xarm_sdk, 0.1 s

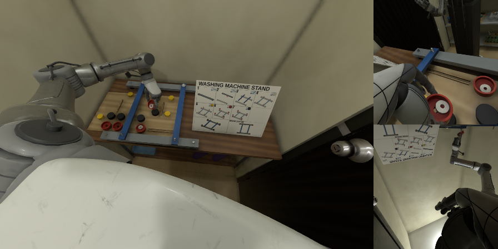R 80 -290 192, 44 -35 82, 52 85 9, 104, tips 9 -10 133, 25 112 135, 7 113 135, -11 113 131. L 518 416 112, -15 19 -97, 36 92 13, 33, tips 13 -16 134, 17 -83 135, 7 -48 68, -11 -47 60. Base. Camera 115 28 718, 49 20 -85, 38 -93 0
right.set_servo_cartesian([80.3, -289.8, 192.2, 6.0, 34.1, -27.8])
right.set_gripper_position(850)
right.move_thumb(8.7, -10.1, 133.0)
right.move_index(24.9, 112.4, 134.9)
right.move_middle(6.5, 112.8, 135.3)
right.move_ring(-11.4, 113.2, 131.3)
left.set_servo_cartesian([518.5, 416.4, 111.5, 172.6, -12.0, 160.3])
left.set_gripper_position(271)
left.move_thumb(13.0, -16.5, 133.9)
left.move_index(17.3, -83.0, 135.4)
left.move_middle(7.0, -48.5, 67.5)
left.move_ring(-10.7, -46.6, 60.4)
base.move(0.0, 0.0, 0.0)

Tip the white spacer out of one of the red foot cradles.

right.set_servo_cartesian([80.6, -290.0, 192.2, 6.1, 34.0, -27.7])
right.move_thumb(8.8, -9.9, 133.1)
right.move_index(24.9, 112.2, 134.9)
right.move_middle(6.5, 112.7, 135.4)
right.move_ring(-11.4, 113.0, 131.4)
left.set_servo_cartesian([551.3, 438.6, 102.1, 168.6, 4.0, 157.0])
left.set_gripper_position(144)
left.move_thumb(17.0, -52.5, 123.9)
left.move_index(20.3, -48.0, 124.4)
left.move_middle(7.0, -48.5, 67.2)
left.move_ring(-10.7, -46.9, 60.3)
